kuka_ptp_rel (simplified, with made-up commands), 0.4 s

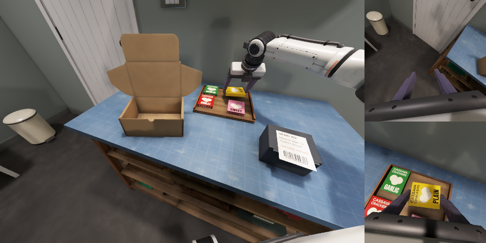R joints 106 48 -102 68 81 -71 42, 671 -420 51, 45 -16 -88, -35 -94 0, 96. L joints 27 102 0 75 111 -89 2, 424 603 205, 55 -14 -82, 17 -94 28, 62. Torso joints 196. Base. Head -13 41. Camera 152 -18 353, 73 -16 -66, -22 -98 0

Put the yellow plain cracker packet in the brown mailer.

R: PTP_REL {A1 0.71, A2 0.81, A3 0.06, A4 2.58, A5 -0.50, A6 -0.89, A7 1.65}
R: GRIP(92.0)
L: PTP_REL {A1 8.16, A2 -2.63, A3 -5.52, A4 2.25, A5 -2.31, A6 -0.14, A7 0.94}
